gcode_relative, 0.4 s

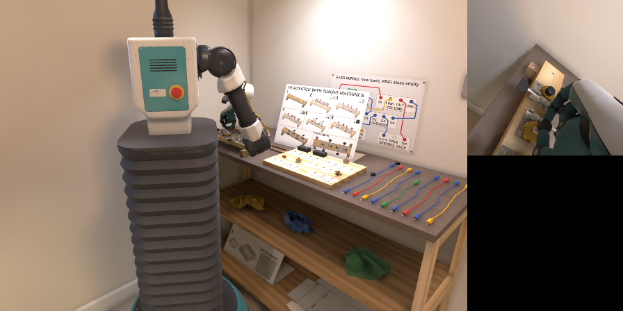R 399 -232 88, 0 0 -100, 82 58 0, 5, tips 17 32 106, 18 60 108, 6 45 63, -10 42 56, -22 42 51. Base. Camera -1119 -124 510, 93 -8 -35, -9 -100 -2

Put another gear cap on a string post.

G91 G1 X1.1 Y-0.2 Z-6.3 A1.5 B0.1 C0.0 S0.0
